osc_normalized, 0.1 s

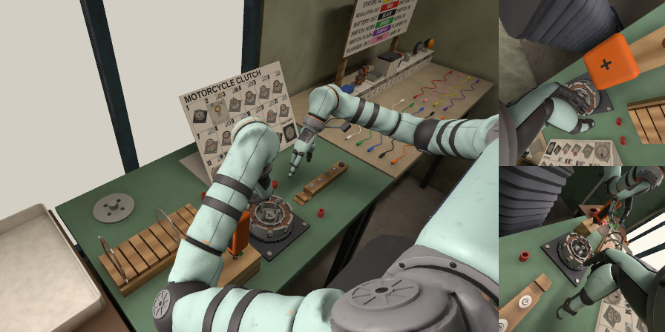R 453 -205 116, 0 0 -100, -9 100 0, 58, tips 13 -9 104, 13 87 105, 5 36 63. L 431 44 188, 67 3 -74, 63 52 59, 17, tips 12 -25 105, 20 -54 105, 6 -55 105. Base. Camera 77 412 709, 52 -56 -65, -70 -72 6

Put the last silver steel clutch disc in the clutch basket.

[0.000, 0.000, 0.000, 0.000, 0.000, 0.000, -0.44, 0.000, 0.000, 0.000, 0.000, 0.000, 0.000, 0.000, 0.000, 0.000, 0.064, 0.026, 0.003, -0.053, 0.083, 0.124, 0.58, 0.000, 0.000, 0.000, 0.000, 0.000, 0.000, 0.000, 0.000, 0.000, 0.000, 0.000, 0.000]
